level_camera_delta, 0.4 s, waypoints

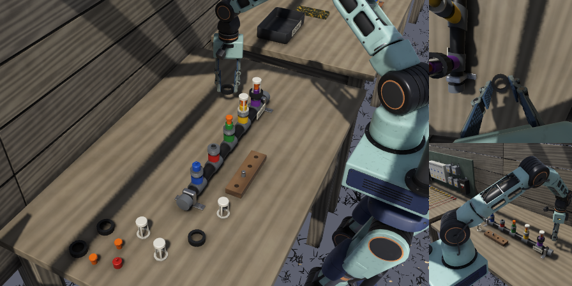R 35 937 1390, -1 100 0, -100 -1 5, 43. Base. Camera 1004, -1 65 76, 100 1 0

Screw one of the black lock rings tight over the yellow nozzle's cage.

R513422452500442499495 B500500500
